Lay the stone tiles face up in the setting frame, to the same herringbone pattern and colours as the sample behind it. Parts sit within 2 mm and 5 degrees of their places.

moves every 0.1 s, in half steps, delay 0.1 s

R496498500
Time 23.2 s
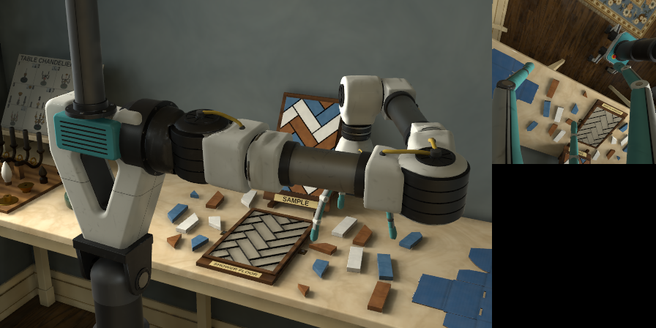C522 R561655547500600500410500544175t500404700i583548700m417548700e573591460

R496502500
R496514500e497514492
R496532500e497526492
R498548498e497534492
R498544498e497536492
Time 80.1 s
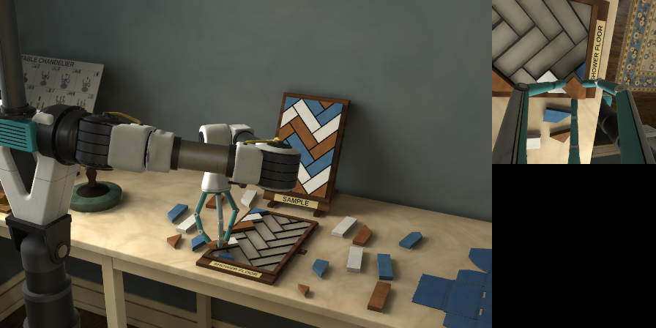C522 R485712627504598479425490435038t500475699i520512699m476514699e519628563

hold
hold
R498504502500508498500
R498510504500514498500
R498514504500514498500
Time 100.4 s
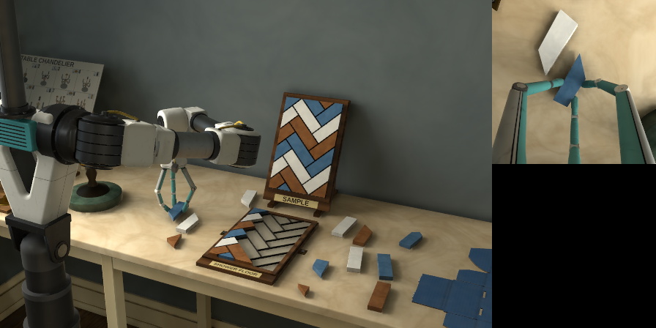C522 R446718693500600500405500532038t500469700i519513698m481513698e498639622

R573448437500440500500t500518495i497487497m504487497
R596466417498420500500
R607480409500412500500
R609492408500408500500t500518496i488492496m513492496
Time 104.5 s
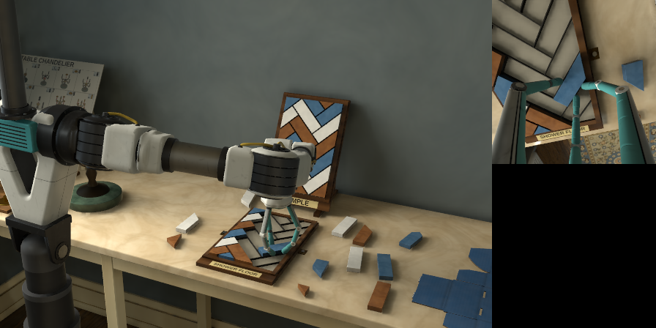C522 R525718628502600502535501406039t500467700i517516698m485515697e516621541

R489464509i516505502m483505502
R476456526500496500500t500497500
R443464572500484500500t500502500i504501500
R409478618498472500500m498500500e518518612
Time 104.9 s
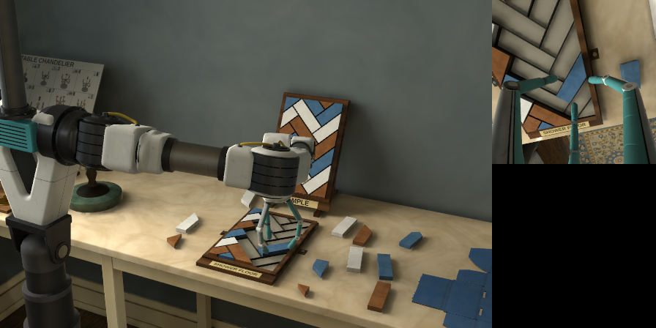C522 R524713629502600502535502406073t500454699i536521700m464522699e517621541

R391490651498466500500e517522650
R390494660498462500500
R400496659498462500500
R411496652500460500500
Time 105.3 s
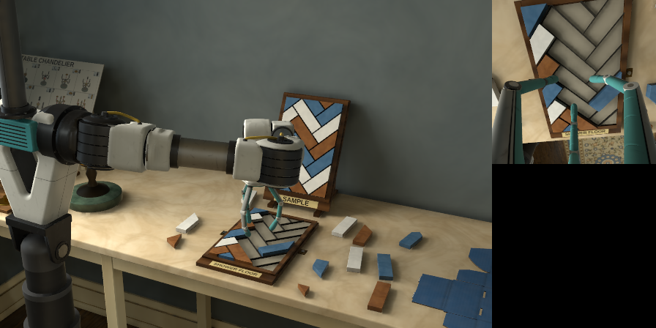C522 R509711651501600502551501414074t500457699i537522700m463522699e519624563

R425496647500460500500
R440498640500460500500
R454498633500460500500
R469498628500460500500
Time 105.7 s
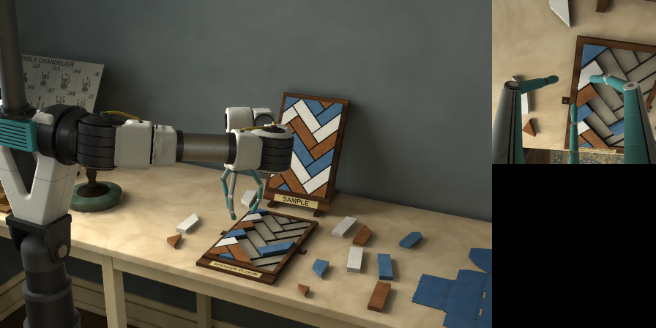C522 R496711676500600500569500428074t500457699i537522700m463522699e516627590

R485496621502460498500
R500496616502460498500
R514496607502460498500
R527500602500460500500
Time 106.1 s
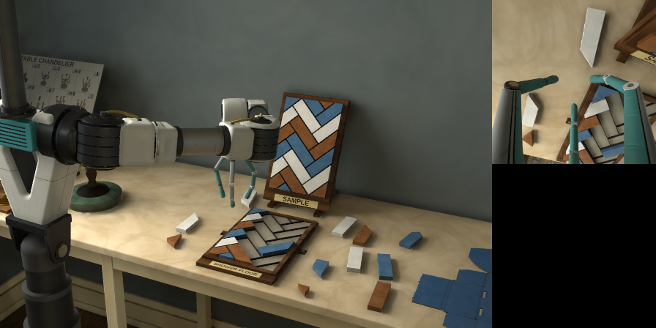C522 R493711695500600500583500444074t500457699i537522700m463522699e508629610

R543514595500460500500
R554528588500462500500
R551536568502468498500
R541534545502478498500
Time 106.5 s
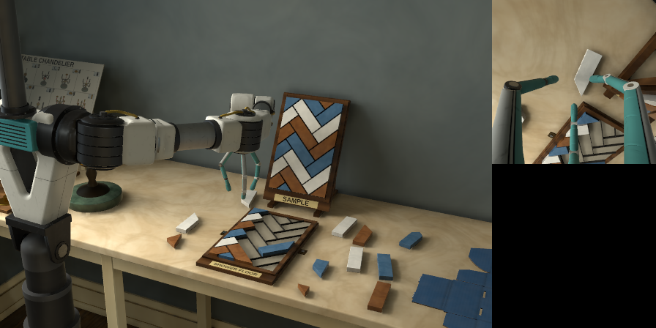C522 R498712712499600499593500464074t500457699i537522700m463522699e497630626

R524522522502486498500
hold
hold
hold
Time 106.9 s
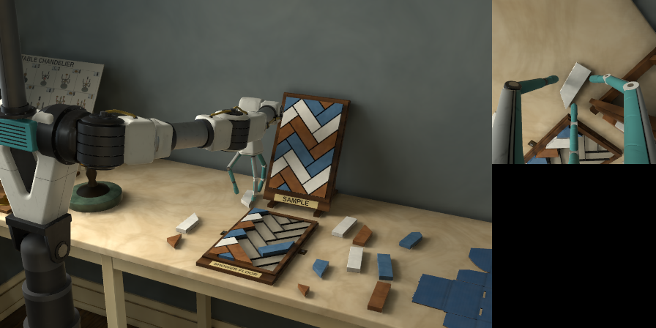C522 R505718720499600499597501477074t500457699i537522700m463522699e491632633

hold
R498510500t500503500i498498500m502498500
R500520500t500508500i493496500m507496500
R498518500t500512500i490494500m510494500
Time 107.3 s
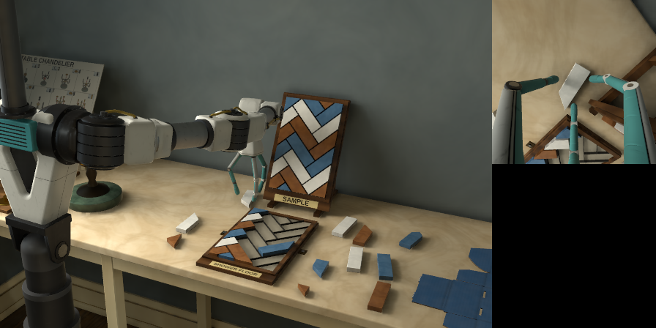C522 R506719720500600500597500477070t500459699i536521700m464521699e491632633

R498510500t500512500i489494500m510494500
Rt500512500i489494500m510494500
Rt500501500i490494500m505497500
R496498498500502500500t500505498i496496498m504496498
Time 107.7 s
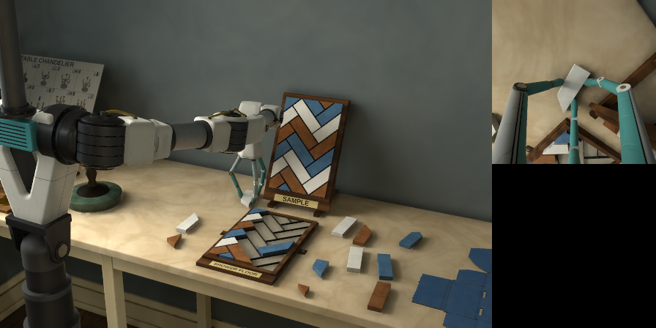C522 R506721721500600500597500477046t500471700i524516700m475516700e490633634

Rt500511496i493492496m509492496
Rt500517495i490490495m513489495
Ri490489496m511489496
Rt500514497m507489498
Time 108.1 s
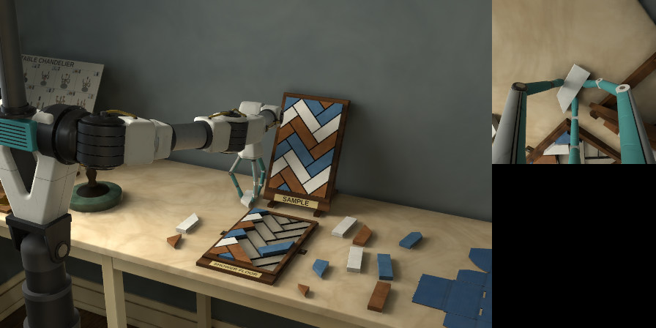C522 R506721721500600500597500476040t500471699i520515698m480515698e490633634

Ri493488497m506488498
Ri494488497
R498494498
R498490498i495488497m505488497
R496480498
